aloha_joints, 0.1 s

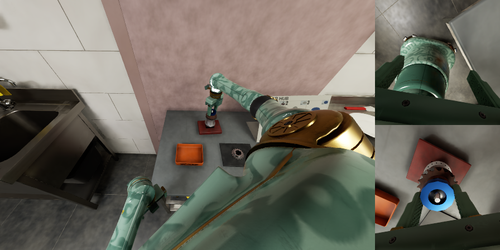R joints 37 58 -25 58 94 -104 -161, 430 -593 163, 0 1 -100, -1 -100 -1, 51. L joints 15 -2 -55 91 51 -122 98, 283 -28 44, 0 0 -100, 0 -100 0, 110. Torso joints 439. Base. Camera 93 -55 696, 50 -47 -73, -69 -73 0
[0.253, -0.028, -0.959, 1.584, 0.884, -2.132, 1.709, 1.00, 0.638, 1.004, -0.443, 1.018, 1.641, -1.821, -2.811, 0.47, 0.439, 0.000, 0.000, 0.000]

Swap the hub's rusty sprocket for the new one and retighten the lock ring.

[0.254, -0.028, -0.959, 1.583, 0.884, -2.132, 1.709, 1.00, 0.636, 1.004, -0.444, 1.023, 1.642, -1.821, -2.806, 0.58, 0.439, 0.000, 0.000, 0.001]
